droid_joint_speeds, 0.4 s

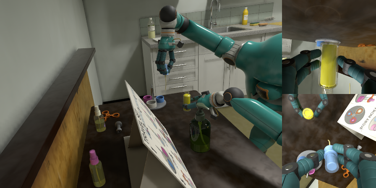R joints -9 125 67 102 -63 93 -152, 467 -305 250, 16 5 -99, 96 25 16, 13, tips 0 -15 144, 12 14 145, -12 17 147. L joints 93 31 -62 113 -129 40 109, 407 -230 87, 9 -90 -42, 100 10 0, 28, tips 0 23 144, 12 -22 146, -12 -22 146. Torso joints 315. Base. Camera 1008 403 527, -45 -80 -39, -84 53 -11

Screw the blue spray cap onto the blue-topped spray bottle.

[0.11, 0.18, 0.04, 0.27, 0.13, 0.25, 0.17, 1.00, 0.000, 0.000, 0.000, 0.000, 0.000, 0.000, 0.000, 0.000, 0.000, 0.11, -0.26, -0.16, -0.50, 0.23, -0.40, -0.32, 0.90, 0.000, 0.000, 0.000, 0.000, 0.000, 0.000, 0.000, 0.000, 0.000, -0.001, 0.000, 0.000, 0.000]
